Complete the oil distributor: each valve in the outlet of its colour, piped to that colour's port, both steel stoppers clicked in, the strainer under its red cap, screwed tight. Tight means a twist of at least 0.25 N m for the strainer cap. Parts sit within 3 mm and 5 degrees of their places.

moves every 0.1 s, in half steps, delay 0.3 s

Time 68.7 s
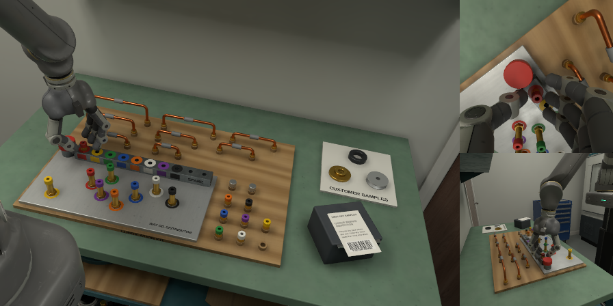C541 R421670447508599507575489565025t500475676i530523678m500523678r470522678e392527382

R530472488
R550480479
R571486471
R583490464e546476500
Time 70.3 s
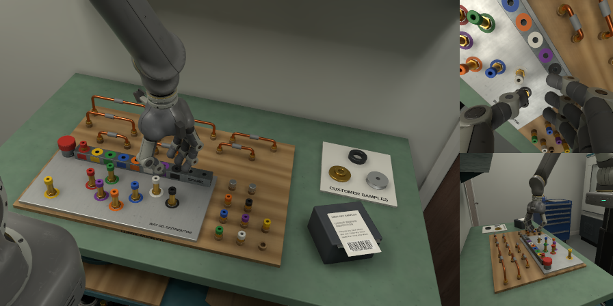C541 R484661421507600506575491565025t500475676i530523678m500523678r470522678e435511380

R593514461e568516504
R593516461e570518498
R593514461501502502500e570520494
R592514459
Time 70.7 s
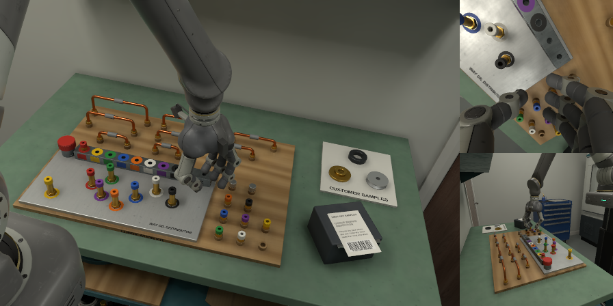C541 R505663412506600505575492565025t500475676i530523678m500523678r470522678e451514380

R586512462500500500500
R578512467
R564514474
R546518480
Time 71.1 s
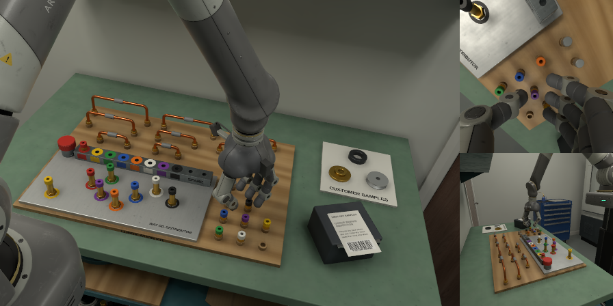C541 R525667403505600505576493565025t500475676i530523678m500523678r470522678e466518379

R526518488
R511514496
R504508498
hold
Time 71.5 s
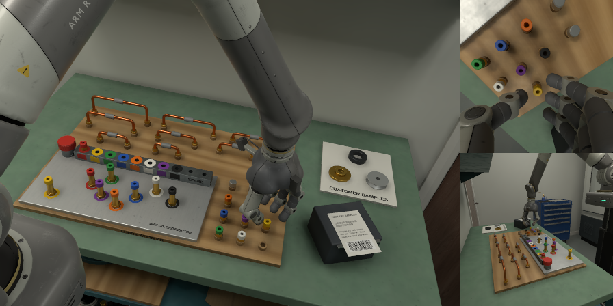C541 R535670399505600505576493565025t500475676i530523678m500523678r470522678e474522378

hold
hold
R497506504
R497514504
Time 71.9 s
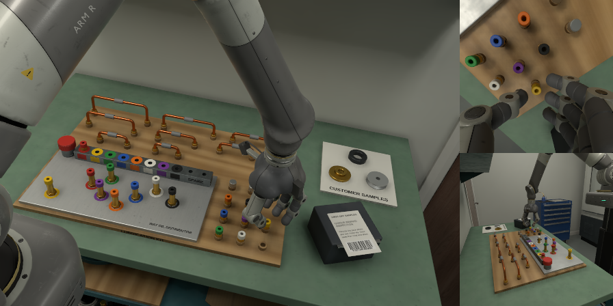C541 R536671398505600505576493565025t500475676i530523678m500523678r470522678e476523378

R499518503
R500520500
R500518500
R500514500
hold
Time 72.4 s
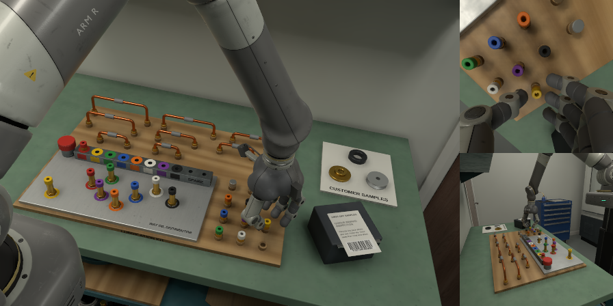C541 R536674399505600505576493565025t500475676i530523678m500523678r470522678e477525378

hold
hold
Rt500505500i500495500m500495500r500495500
hold
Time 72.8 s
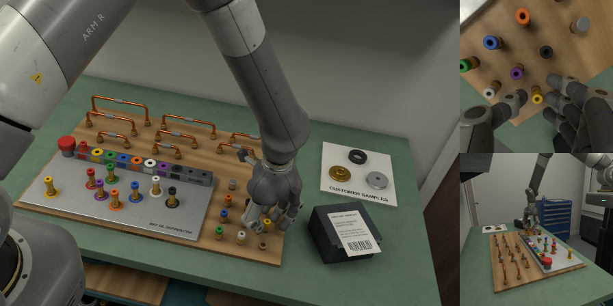C541 R536677399505600505576493565025t500475676i530523678m500523678r470522678e478527379

Rt500505500i500495500m500495500r500495500
Rt500505500i500495500m500495500r500495500
Rt500505500i500495500m500495500r500495500
Rt500505500i500495500m500499500r500495500
Rt500499500i500495500r500495500
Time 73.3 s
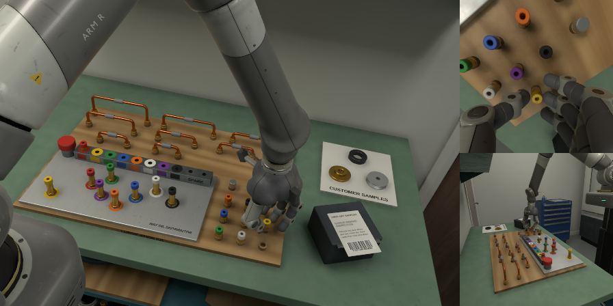C541 R536677399505600505576493565017t500479676i530519678m500519678r470518678e478527379

Ri500495500m500500499r500495500
Ri500495500r500495500
Ri500495500r500495500
Rt500504498i500500499m500497499r500499499
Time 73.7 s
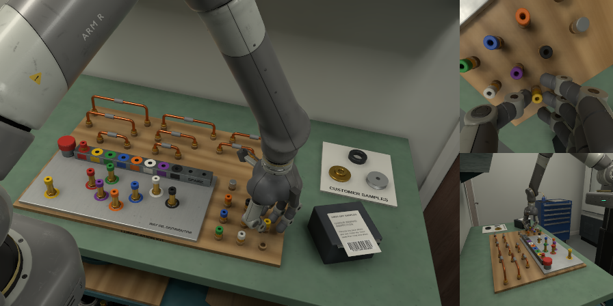C541 R536677399505600505576493565014t500482676i530513678m500519679r470513678e478527379

Rt500506498i500500499
R500496500
R500486500m500496499
R498474501
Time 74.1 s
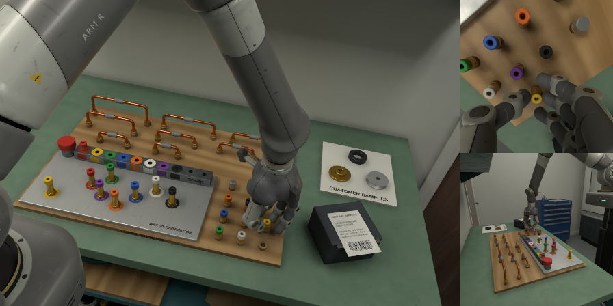C541 R536677399505600505576493565014t500481676i530508678m500518678r470508678e478527379

R498462501
R487458505t500502500
R470462512498500501500
R449468523
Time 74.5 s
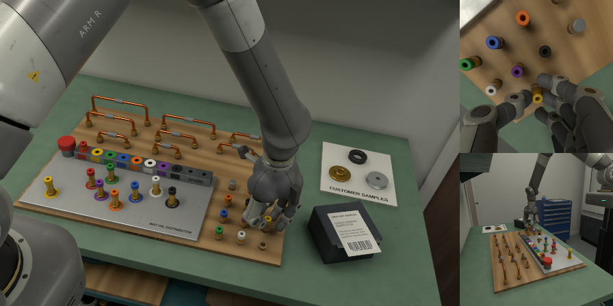C541 R536674399505600505576493565013t500483675i530509677m500519678r470509677e477525378

R429474532
R414480538e430478513
R404488541
R402494542
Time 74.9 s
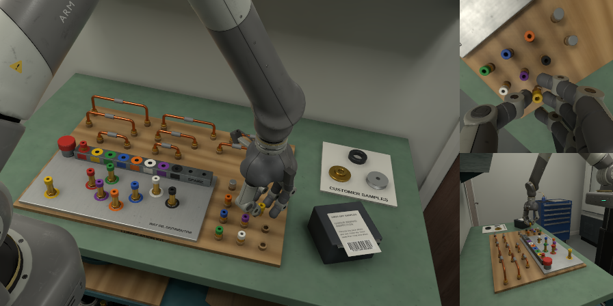C541 R527665403505600505576493565013t500482676i530509677m500518678r470509677e466517378

R403496544
R405496543
R404496541
R402494542
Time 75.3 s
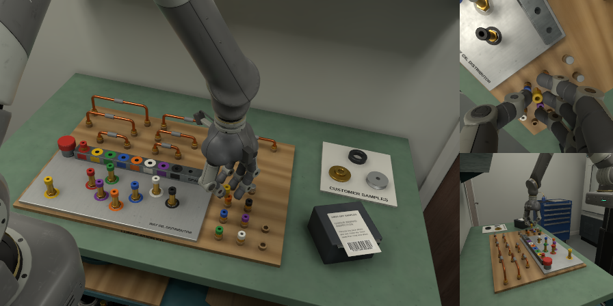C541 R509662411506600505576493565013t500482676i530509677m500518678r470509677e454514380

R403494544
R403496544
R403500544e429508504
R404502541e429510504
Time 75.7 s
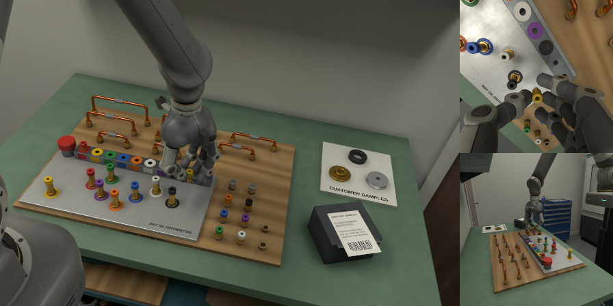C541 R487661420506600504576493565013t500482676i530509677m500518678r470509677e438512381

R404502541e433512502
R404504541
R405504543
R407504542
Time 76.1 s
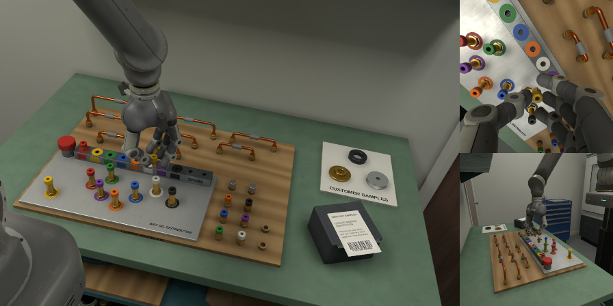C541 R466661430505600504576493565013t500482676i530509677m500518678r470509677e422514382

R410502540
R422506533
R441512525
R462516518
